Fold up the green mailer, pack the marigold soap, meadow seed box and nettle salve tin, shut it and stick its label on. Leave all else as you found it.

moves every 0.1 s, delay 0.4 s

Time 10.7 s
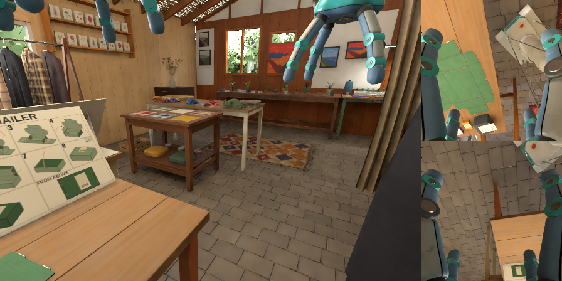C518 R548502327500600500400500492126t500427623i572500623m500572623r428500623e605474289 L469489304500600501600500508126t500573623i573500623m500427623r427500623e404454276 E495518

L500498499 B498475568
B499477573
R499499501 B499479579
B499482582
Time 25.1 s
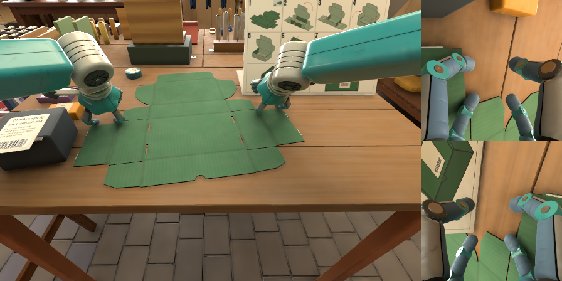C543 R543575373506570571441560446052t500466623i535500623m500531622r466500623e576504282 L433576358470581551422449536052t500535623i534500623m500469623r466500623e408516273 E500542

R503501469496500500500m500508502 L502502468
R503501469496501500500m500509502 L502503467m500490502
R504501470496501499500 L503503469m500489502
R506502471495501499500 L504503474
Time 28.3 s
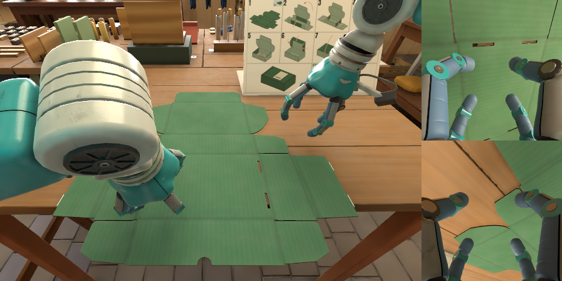C543 R552564335477597509403477497072t500458623i542500623m500543623r457500623e608500274 L482569292496593537428471563056t500535623i534500623m500465624r466500623e414533257 E500542

R499497504481525522500 L500516499
R500497504482524522500 L500509499
R499497503482524522500 Lm500499500
R499497504482525522500e501514489
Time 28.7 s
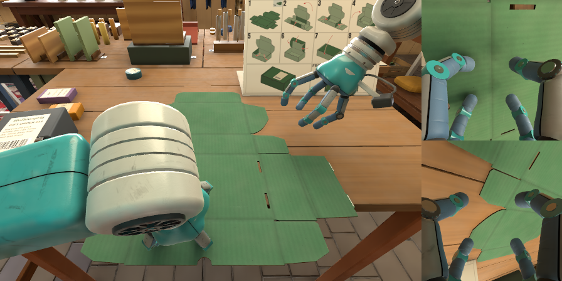C543 R551563337447585499422452541072t500458623i542500623m500543623r457500623e606505272 L490578285500594534430475567056t500535623i534500623m500465623r466500623e419537252 E500542

R498497505481525522500e500515487
R498498505481525522500 Li501500500
R496501505482524521500 Lr499500500
R496508506485520518500 Lm500499500
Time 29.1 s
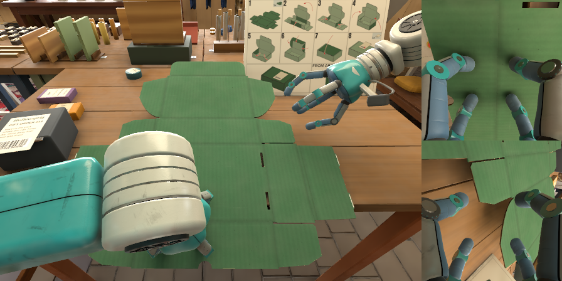C543 R550561339422562502462449577072t500458623i542500623m500543623r457500623e605511269 L490582285500594534430475567055t500535623i534500623m500466623r466500623e419537251 E500542

R497513507489515513500
R497509504495508507500 Li501500500m500498500
R499502501
R500499500500500500500
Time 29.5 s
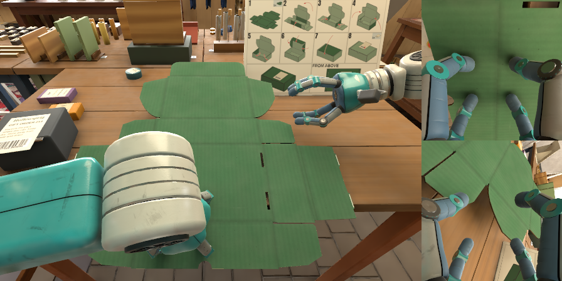C543 R549561342409537521509468594072t500458623i542500623m500543623r457500623e604519262 L490582285500594534430476567055t500535623i534500623m500466623r466500623e419537251 E500542

hold
hold
R498493496502500499500
R494488494504500499500 Lm500499501
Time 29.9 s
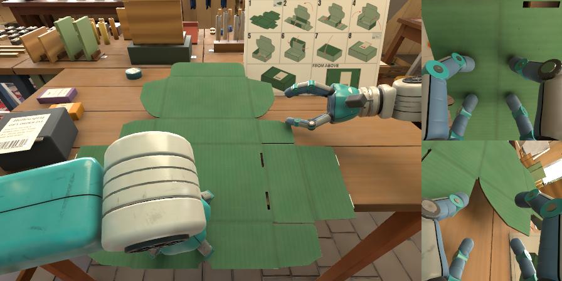C543 R548565344409528531526480595072t500458623i542500623m500543623r457500623e600523261 L490582285500594534430476567056t500535623i534500623m500465623r465500623e419537251 E500542

R482490495
R469495499 Li502500500
R461498501 Li501500500
R461499501 Li499500500
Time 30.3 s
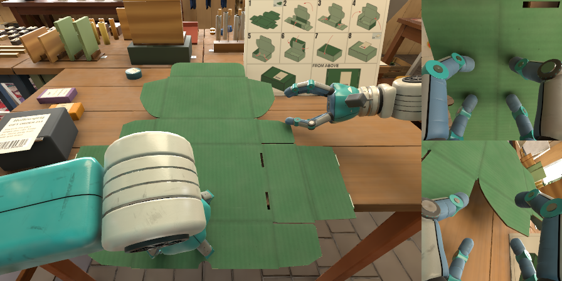C543 R548564344409528531525479594072t500458623i542500623m500543623r457500623e601523260 L490582285500594534430476567056t500535623i534500623m500465623r465500623e419537251 E500542

R462499501e484501508 Li499500500
R465499500501499499500
R478499496506496498500
R492499492511492496500 L500496501499500500500
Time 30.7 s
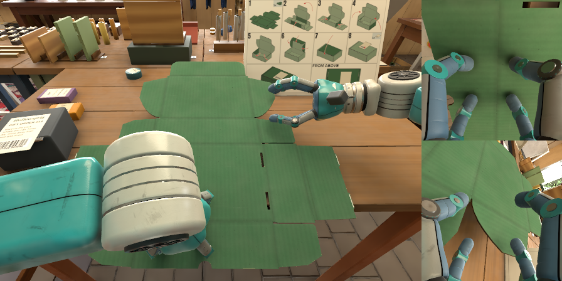C543 R536562344409528531525477594072t500458623i542500623m500543623r457500623e598525259 L490582285500594534430476567056t500535623i536500623m500465623r465500623e419537251 E500542

R499501490512491495500 L502481506491500500500
R500500491512491495500 L503468515484500500500
R500500494508494497500 L503476532483500500500m500501499
Rr501500500 L501492546485500501500
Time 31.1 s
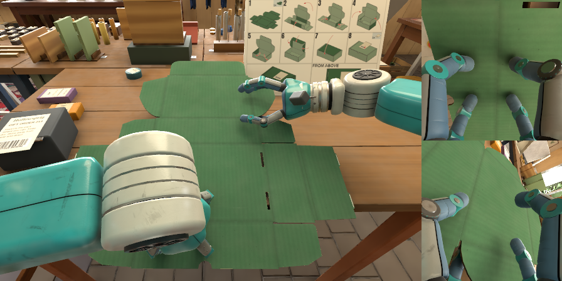C543 R522562344409528530522473594072t500458623i542500623m500543623r457500623e592526262 L490582285500594534430476567056t500535623i535500623m500465623r465500623e419537251 E500542

L501500548487500500500
L500503542489500500500
L500508526494500500500
L499513512
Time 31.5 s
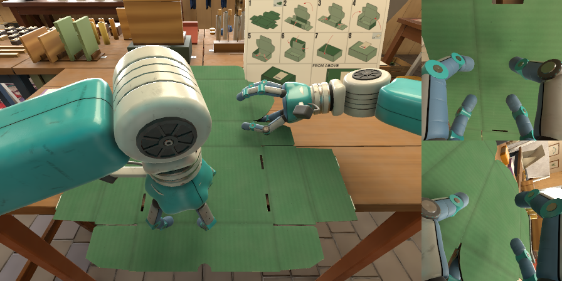C543 R522562340407530523509457590072t500458623i542500623m500543623r457500623e593526262 L491574292500599516430488571056t500535623i535500623m500464624r465500623e423533259 E500542

L499516503
Rr505500499 L498517501
Rr507500499 L498514499t500501501r495500502
Rr508500499 Lm500500501r495500502
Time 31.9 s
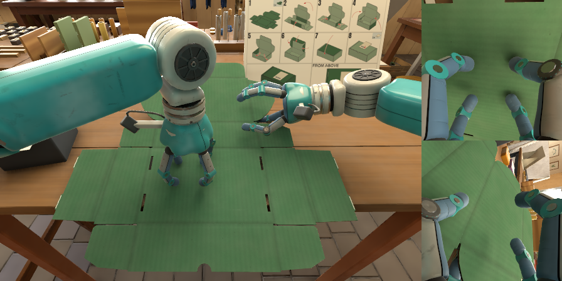C543 R522563340407530523509457590072t500458623i542500623m500543623r456500623e592526261 L492575309500600500430500572055t500534623i535500623m500465623r467500622e431525269 E500542

Rr508500499 Lr494500502
Rr509500499 L498508498
Li500500501r493500502
Rr509500500
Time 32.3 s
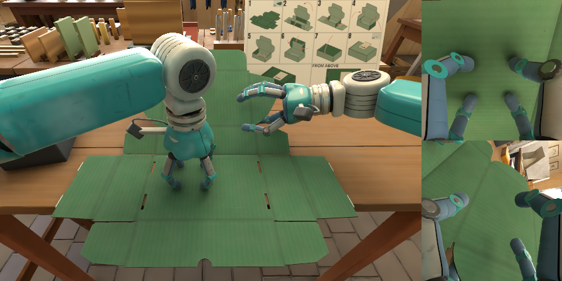C543 R522563340407530523509457590072t500458623i542500623m500543623r453500623e592526262 L492580310500600500430500572055t500534623i535500622m500465622r468500622e432525269 E500542

R500497500r510500500 Lr492500502
R499495495506496497500
R499491487514490495500r510500499 Lr491500501
R499489483519486494500 Lm500499502r491500502
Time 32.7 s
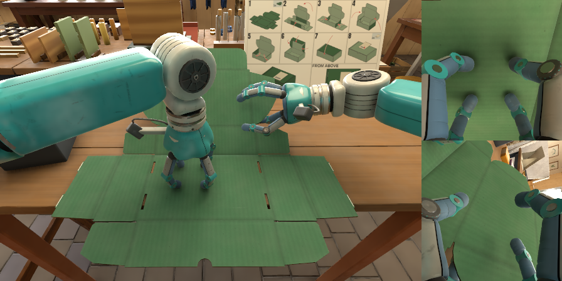C543 R522563340407530523509457590072t500458623i542500623m500543623r454500623e592526262 L492580310500600501430500572055t500534623i535500623m500465623r468500623e432525269 E500542

R500490482520485494500 Li500500501r491500502
R501492482519485495500 L498508498504500501500t500501500r491500502
R502492482520484496500r509500499 L498507496509500501500
R503494481520484496500 L498506495513499501500
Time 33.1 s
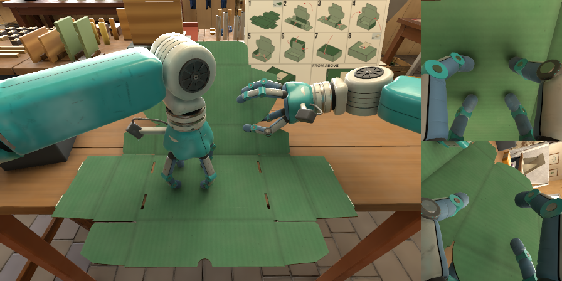C543 R522561338407531520501449586072t500458623i542500623m500543623r456500623e594526261 L492579310500600500430500572055t500534623i535500623m500466623r467500623e432525269 E500542

R503495481520485496500e511497497 L498507495514499500500i499500501r503500499
R503497481521486497500 L498507495514500500500r506500499
R503498480522488497500 L498507495514499501500t500499500r506500499e492512486
R503500479523489497500r507500500 L498507495515499501500m500498501
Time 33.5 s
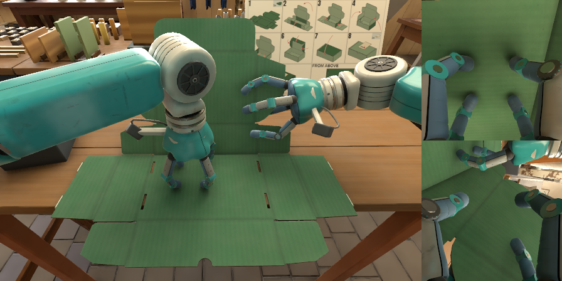C543 R522558330406534509479427565072t500458623i542500623m500543623r457500623e598526259 L492579310500600506431496572055t500535623i535500623m500466623r460500624e430526268 E500542

R503503478523490497500 L498507495515500500500
R503505479523490498500r506500500 L498508496514500500500m500497502
R503507480523490499500 L498508496514499500500i500500502
R503508480519491499500 L498508496515499500500m500496502
